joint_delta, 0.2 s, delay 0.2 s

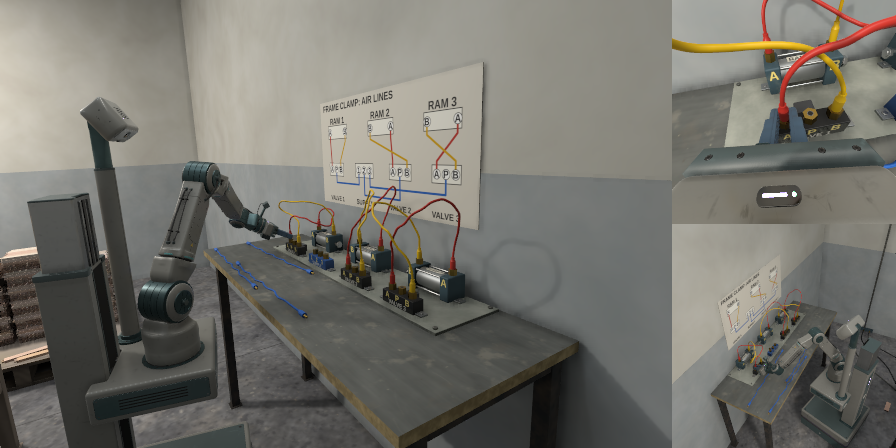R joints -52 28 14 101 -90 53 119, 491 472 75, 88 10 -45, 11 -99 -2, 14. Torso joints 289. Base. Camera 227 -1091 429, 29 94 -20, 95 -30 -4

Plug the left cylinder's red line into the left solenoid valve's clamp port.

R506497504493523493476487 T499 B500500500
